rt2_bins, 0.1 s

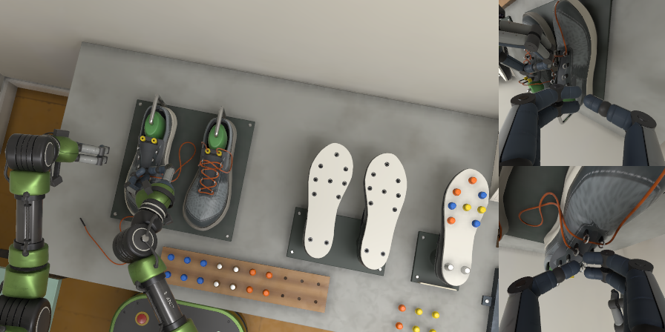R 605 89 109, 56 43 -71, -64 77 -4, 3, tips 0 -11 129, 12 10 131, -12 10 131. L 624 197 144, 17 -58 -80, 18 81 -55, 3, tips 0 11 129, 12 -9 130, -12 -9 130. Base. Camera 489 -206 1452, 13 4 -99, 19 -98 -1

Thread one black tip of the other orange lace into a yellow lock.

0 129 129 127 128 128 127 248 128 128 128 128 128 128 128 128 128 128 128 128 128 128 128 248 128 128 128 128 128 128 128 128 128 128 128 128
